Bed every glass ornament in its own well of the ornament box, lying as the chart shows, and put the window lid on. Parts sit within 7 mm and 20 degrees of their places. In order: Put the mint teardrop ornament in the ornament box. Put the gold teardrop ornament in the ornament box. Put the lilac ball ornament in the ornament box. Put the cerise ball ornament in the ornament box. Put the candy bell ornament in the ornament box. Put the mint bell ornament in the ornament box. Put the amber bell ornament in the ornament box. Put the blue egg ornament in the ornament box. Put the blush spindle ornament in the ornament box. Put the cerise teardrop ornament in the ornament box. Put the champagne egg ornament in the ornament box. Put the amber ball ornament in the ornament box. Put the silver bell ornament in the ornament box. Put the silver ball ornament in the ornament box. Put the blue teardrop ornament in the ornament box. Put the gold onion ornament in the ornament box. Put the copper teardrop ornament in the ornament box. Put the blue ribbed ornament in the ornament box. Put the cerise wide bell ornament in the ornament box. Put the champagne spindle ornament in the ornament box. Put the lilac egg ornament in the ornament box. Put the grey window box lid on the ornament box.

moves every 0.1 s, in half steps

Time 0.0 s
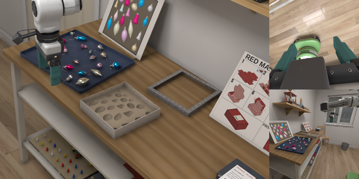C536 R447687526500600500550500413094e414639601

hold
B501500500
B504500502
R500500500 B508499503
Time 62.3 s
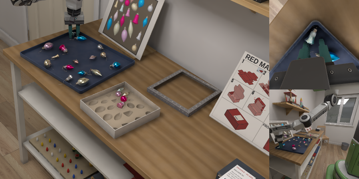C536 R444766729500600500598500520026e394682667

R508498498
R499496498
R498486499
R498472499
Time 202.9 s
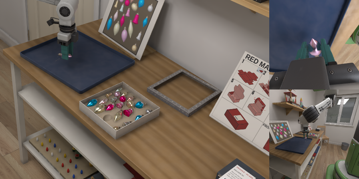C536 R447746647500600500462500407034e366669668

R567500390500570500500
R565498391498568501500
R567498388498568501500
R567500388500568500500
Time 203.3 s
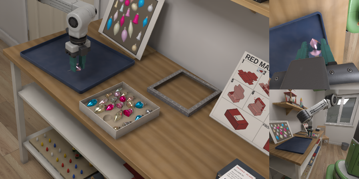C536 R460746623499600500422499438034e392673673

R565500389500568500500
R565500391499568498500
R567498390499570498500
R565500389500570500500
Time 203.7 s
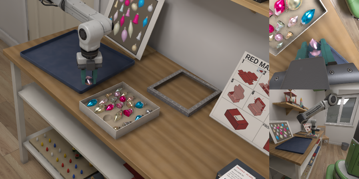C536 R474746600500600500401500483034e423677668

R565500389500568500500
R565500389498568501500
R563500391498566499500
R556504403498560499500
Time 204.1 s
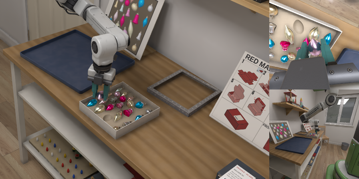C536 R487746577499600500405499532034e450677653

R546506421499548498500
R531512448499532498500
R515514473499518498500
R506510492
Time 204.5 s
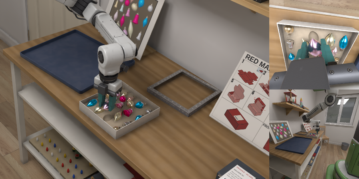C536 R493749567500600500414500551034e461677643

hold
R500500500
hold
hold
R500512500500502500500
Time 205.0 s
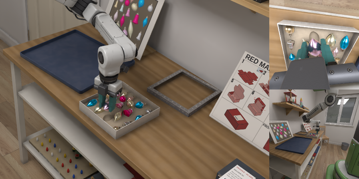C536 R493749567500600500414500551034e461677643

R500530500
R500546500500502500500
R500552500500502500500
R500542500
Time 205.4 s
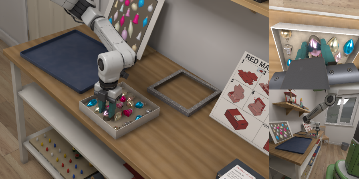C536 R493758567500600500415500552034e460680641

R499526498500500500504
R500512500
hold
hold
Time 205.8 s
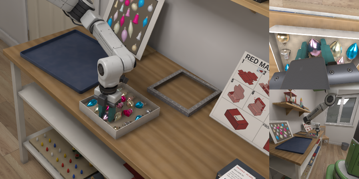C536 R493761567500600500415500552037e459682640

hold
hold
hold
hold
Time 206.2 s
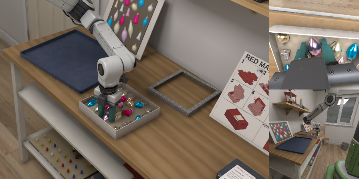C536 R493761567500600500415500552038e459682640

hold
hold
R500464500e511480509
R499432502500498500500
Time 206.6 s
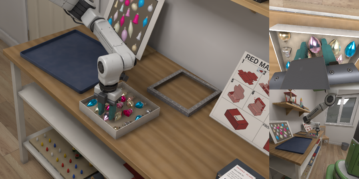C536 R493756567500600500415500552038e460680641

R495426520500482500500
R490446540500464500540
R485466564500444500540
R479484581501428502540
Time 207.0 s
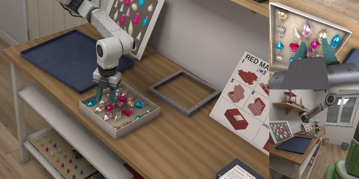C536 R491746577500600500403500524045e455677649

R477496589501420502540
R477500589500418500540
R477500589500420500535
R477500587500422500500e412512535
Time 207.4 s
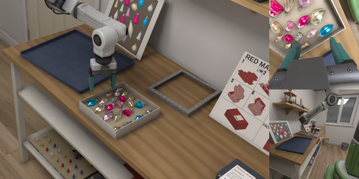C536 R486746596500600500406500466081e436682659

R480504576501430502500
R484508563502442501500
R489512544502462499500
R492514525500478500500
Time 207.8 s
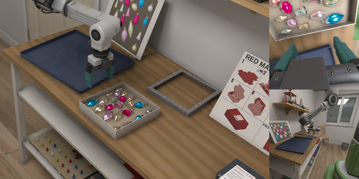C536 R483748608500600500425500434094e422684663

R496510509
hold
hold
hold
R500514500
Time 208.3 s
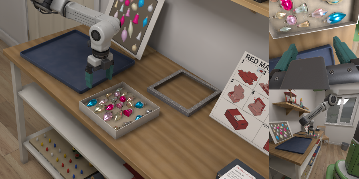C536 R483749609500600500426500432094e420685663

R498534501
R498554501
R498562501
R501554498
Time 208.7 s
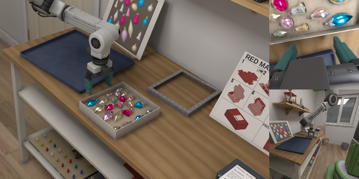C536 R482759609500600500426499432094e419688661

R505536495
R506518492
R506506492
R511500489
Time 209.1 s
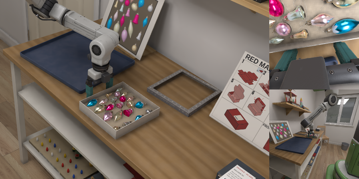C536 R484764608500600500426500432094e420690658

R516498483
R522498475
R527500470
R530500467
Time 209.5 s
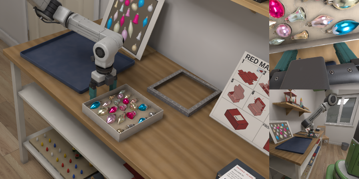C536 R488764603500600500426500432094e425691655

R534500464
R534498464
R534500464
R534500464
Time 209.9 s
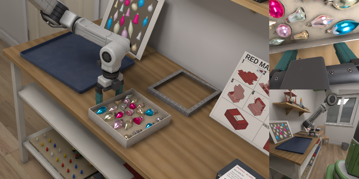C536 R495764595499600500426499432094e433693649

R534498464
R534498464
R534500464
R534500464
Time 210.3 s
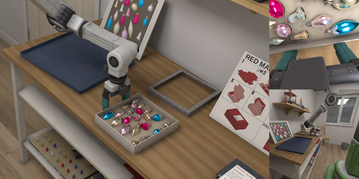C536 R502764588499600500426499432094e441693643

R534500464
R534500464
R534500464
R534498464e542488472
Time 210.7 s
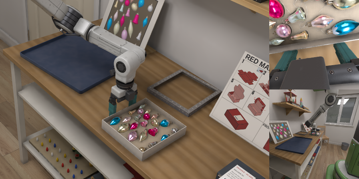C536 R509764580499600500426499432094e449693636

R532498466
R529498469
R525500472
R521500478
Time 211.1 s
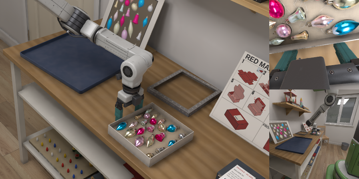C536 R515764573499600500426499432094e456691630

R516498483
R509498489
hold
R499500502
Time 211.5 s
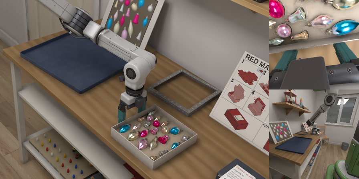C536 R517764571500600500426500432094e459690627

R493500506
hold
hold
R501500502
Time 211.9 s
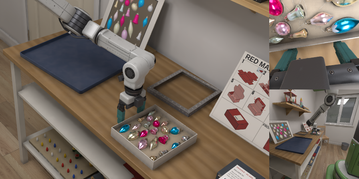C536 R517764572500600500426500432094e458691628

hold
hold
hold
R500480500
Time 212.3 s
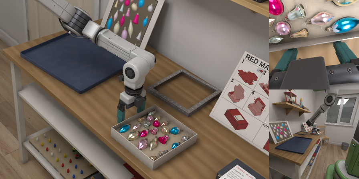C536 R517764572500600500426500432094e458691628

R500458500
R500442500
R499436502
R503432520
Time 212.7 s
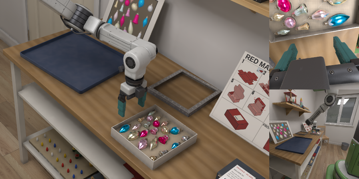C536 R517752572500600500426500432094e459688631

R507434542
R515452577500498500500e493472550
R521472604
R523488620500496500500
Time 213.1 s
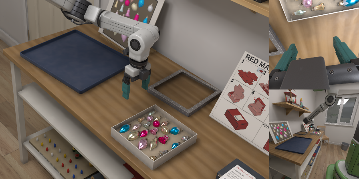C536 R520743590500600500427500432094e457683641

R523496620
R523500620
R524500622502498499500
R524500622
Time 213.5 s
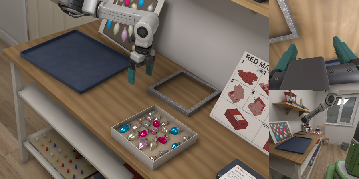C536 R525743615500600500428500430094e451680650

R523498620500498500500e491472534
R523498620500496500500
R522500616
R520500600
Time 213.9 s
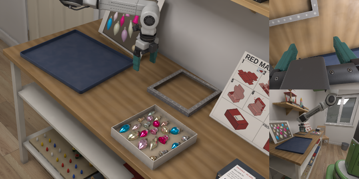C536 R530743640500600500430500429094e450674656

R517498583502498499500
R512498559
R506500536
R502498516
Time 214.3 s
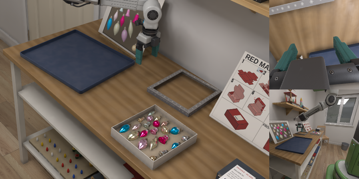C536 R533743651500600500430500428094e451672658

R501498504
hold
hold
B501496500
B502484500
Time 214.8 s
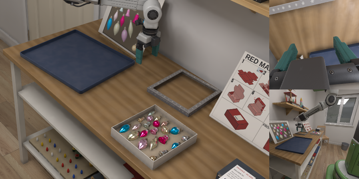C536 R533743651500600500430500428094e452671657

B504468500
B505457500
B506455500
B505461500
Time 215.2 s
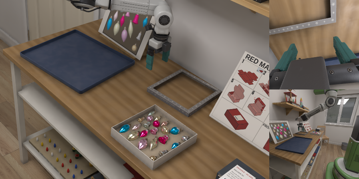C536 R546743640500600500430500428094e464671646

B503474500
hold
hold
hold
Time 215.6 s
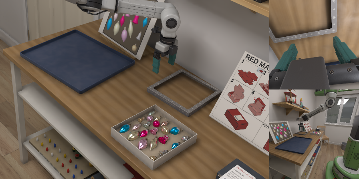C536 R550743636500600501430500428094e469671642

hold
hold
hold
R500516500
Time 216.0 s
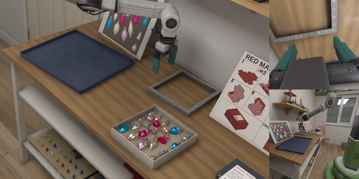C536 R551743636500600501430500428094e469671642

R502534499
R502558499
R502572499
R499566498
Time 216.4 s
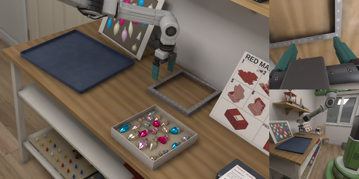C536 R551754636500600500430500428094e471675638

R502548499
R500532500
R500520500
R500508500
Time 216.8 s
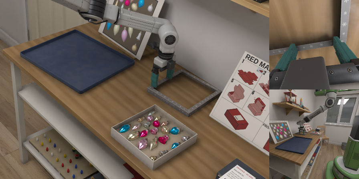C536 R551762636500600500430500428094e472677634

hold
hold
R494504502
R483504505
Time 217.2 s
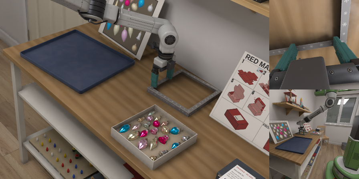C536 R551762636500600500430500428094e472677634

R461504511500500500500
R438506517
R421506522
R413504524
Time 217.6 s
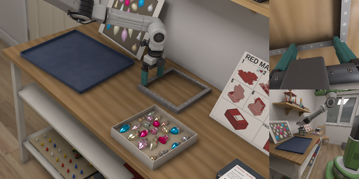C536 R538762640500600500430500428094e460681640

R409504525
R409504525
R415504522
R423504515
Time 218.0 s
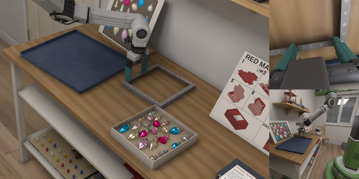C536 R521762644500600500430500428094e441686645

R431506498
R437506474
R439504453
R436504441
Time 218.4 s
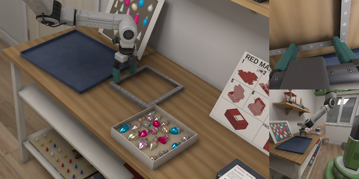C536 R508762639500600500430500428094e427690644

R432506436
R430506434
R430504434
R430504434
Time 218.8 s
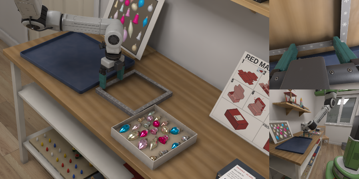C536 R494762626500600500430500428094e414694640

R432504434
R432504434
R430504434
R430504434
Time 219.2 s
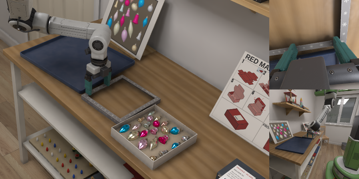C536 R480762613500600500430500428093e402695637

R430504436
R433504438
R438504440
R446504448
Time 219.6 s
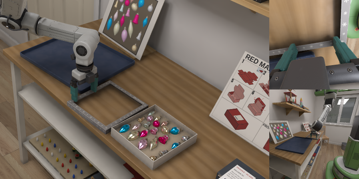C536 R467762600500600500430500428093e393693636

R459504464
R472504475
R484504486
R492504494
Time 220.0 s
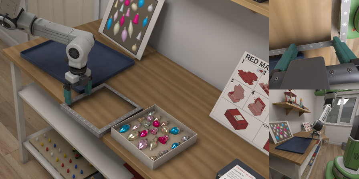C536 R462762596500600500430500428093e390692636

hold
hold
R498486501
R501468502502502499500
R512442520510510491500
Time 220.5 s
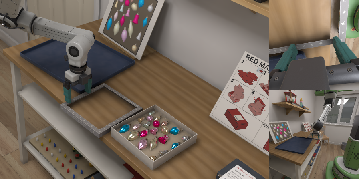C536 R462759596500600500430500429094e390692637

R528426540517518481500e498470532
R544432562525528470500e490456540
R556452576529536463496e483442544
R562472582529540457500e471432543
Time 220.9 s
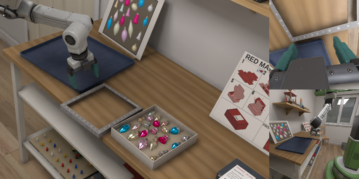C536 R471746608521597515420526445094e388683645

R564484580526540453500e462432533
R564496580522538452500e457436526
R563504578519540449496
R560514575515540448496
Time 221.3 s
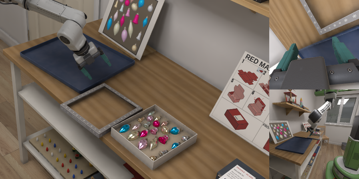C536 R485744625557580518424560475089e381670651

R557518569513538449496
R548518561508534454496
R537518550504528463496
R524514535501520475496
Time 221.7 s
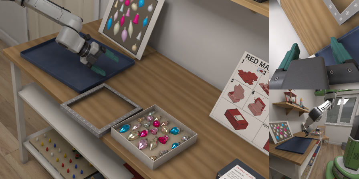C536 R495748637582557506444582496081e380667652

R516510519500512484496
R507506509500506492496
R501502504499500498496
R500500500500498500496
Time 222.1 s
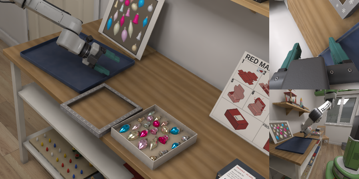C536 R497749640586550501450586499073e380669651

R500500500500500500496
R500500500500500500496
R500500500500500500496 B499500500
R500500500500500500496 B494500500
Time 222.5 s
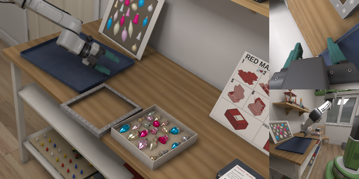C536 R497749640587550501450587499065e380669651

R498500501500500500496 B484500500
R498498499500500500496 B472500500
R498498499500500500496 B462499500
R499498498500500500496 B454499500
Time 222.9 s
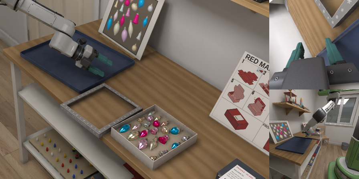C536 R489749633586550501450586499057e372669643

R499498498500500500496 B447499500
R499498498500500500496 B440500501
R500500500500500500496 B436499501
R500500500500500500496 B434499500
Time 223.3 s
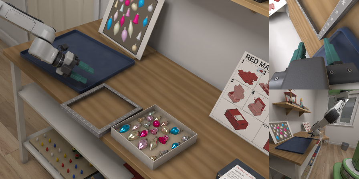C536 R470749616586550501450586499049e353669626

R500500500500500500496 B434499500
B435499500
B439500501
B444500501
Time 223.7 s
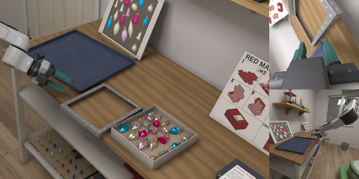C536 R449749597586550501450586499045e332669607

B451499500
B460499500
R502500499 B469500500
B479500500
